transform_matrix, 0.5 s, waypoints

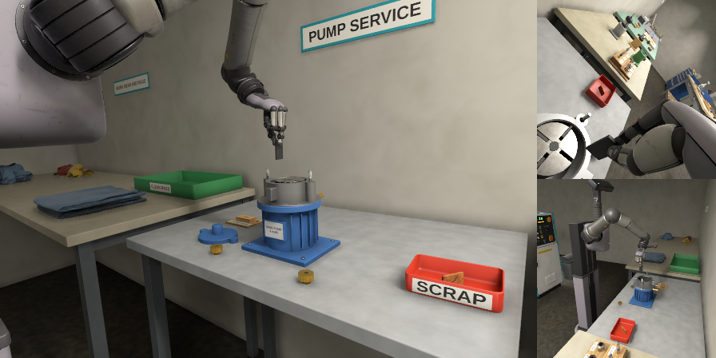R 453 -144 267, 1 -9 -100, -8 -99 9, 0, tips 13 31 104, 14 44 106, 6 37 56, -8 36 49. Base. Camera -114 -596 292, 75 64 -15, 64 -76 -5
matrix: 0.997 -0.078 0.012 0.453 -0.077 -0.993 -0.088 -0.144 0.019 0.086 -0.996 0.267; gripper: 0.000; thumb: 0.013 0.031 0.104; index: 0.014 0.044 0.106; middle: 0.006 0.037 0.056; ring: -0.008 0.036 0.049
base: 0.000 0.000 0.000

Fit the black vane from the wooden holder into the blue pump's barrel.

matrix: 0.997 -0.076 0.002 0.453 -0.075 -0.989 -0.127 -0.144 0.012 0.126 -0.992 0.222; thumb: 0.015 0.036 0.102; index: 0.015 0.038 0.104; middle: 0.006 0.037 0.057
